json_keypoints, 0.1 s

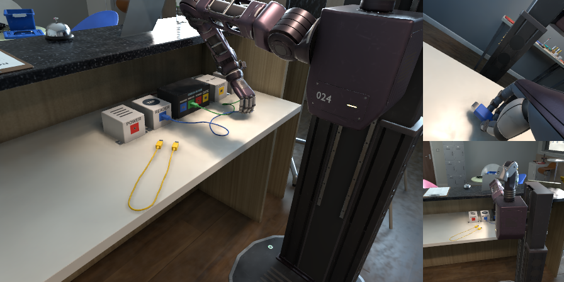R -111 -411 779, -10 1 -99, 11 99 0, 9, tips 14 26 105, 17 52 105, 2 44 106, -10 42 102, -23 43 92. Base. Camera 741 229 1257, -62 -59 -51, -71 71 4
{"arm": {"points": [-98.4, -412.1, 898.4, -112.1, -425.5, 779.0, -108.9, -396.4, 779.0], "thumb": [14.1, 26.1, 104.7], "index": [17.3, 52.2, 105.3], "middle": [2.4, 43.9, 106.3], "ring": [-10.2, 42.0, 102.4], "little": [-22.9, 43.1, 92.1]}, "base": [0.0, 0.0, 0.000]}

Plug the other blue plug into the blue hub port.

{"arm": {"points": [-80.4, -411.0, 930.9, -91.0, -421.2, 811.4, -92.1, -401.2, 811.5], "thumb": [15.1, 48.9, 95.8], "index": [17.0, 40.2, 101.1], "middle": [3.7, 35.7, 102.4], "ring": [-10.2, 41.4, 102.1], "little": [-22.8, 43.1, 92.1]}, "base": [0.0, 0.1, -0.001]}
